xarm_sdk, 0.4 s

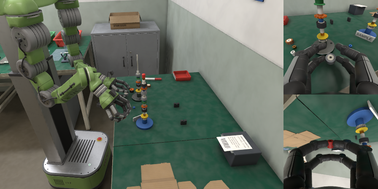R 501 -327 125, 71 -22 -67, 30 95 0, 7, tips 19 -11 130, 18 12 130, -18 5 129, -18 -5 130. L 438 -7 53, 91 -18 -37, -19 -98 0, 20, tips 18 18 147, 18 -18 147, -18 -20 147, -18 21 147. Base. Camera 648 -979 678, -10 83 -55, 99 10 -2
right.set_servo_cartesian([501.4, -327.0, 125.2, 179.7, 47.8, 162.5])
right.set_gripper_position(47)
right.move_thumb(18.8, -11.4, 130.5)
right.move_index(18.4, 11.5, 130.2)
right.move_middle(-18.4, 4.7, 129.3)
right.move_ring(-18.4, -5.0, 129.5)
left.set_servo_cartesian([438.4, -7.0, 52.6, -179.8, -68.1, -11.4])
left.set_gripper_position(137)
left.move_thumb(18.4, 18.4, 146.6)
left.move_index(18.4, -17.9, 146.6)
left.move_middle(-18.4, -20.4, 146.6)
left.move_ring(-18.4, 20.8, 146.5)
base.move(0.0, 0.0, 0.0)

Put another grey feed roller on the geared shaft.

right.set_servo_cartesian([501.2, -327.1, 125.3, 179.8, 47.9, 162.6])
right.set_gripper_position(0)
right.move_thumb(17.9, 3.9, 120.9)
right.move_index(20.4, -14.5, 109.2)
right.move_middle(-18.4, -19.2, 110.5)
right.move_ring(-18.4, 19.2, 110.5)
left.set_servo_cartesian([433.2, 0.9, 149.5, -179.9, -68.1, -9.9])
left.set_gripper_position(145)
left.move_thumb(18.4, 19.0, 147.4)
left.move_index(18.4, -19.0, 147.4)
left.move_middle(-18.4, -17.7, 146.9)
left.move_ring(-18.4, 17.8, 146.5)
base.move(0.1, -0.1, 0.0)
